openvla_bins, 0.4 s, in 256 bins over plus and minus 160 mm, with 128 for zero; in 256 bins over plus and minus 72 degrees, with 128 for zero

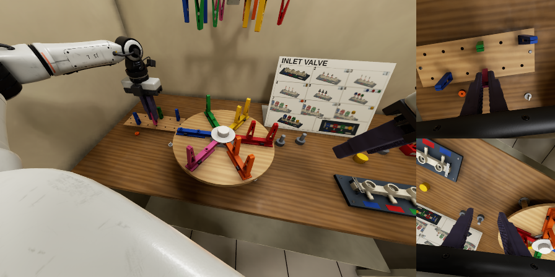R 292 20 272, 8 38 92, -99 16 2, 50. L -243 -98 616, 0 69 72, 98 13 -13, 11. Base. Head 28 46. Camera 444, 0 -70 -72

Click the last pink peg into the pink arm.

128 128 128 128 128 128 99 145 107 59 128 133 133 0 128 128 128 128 128
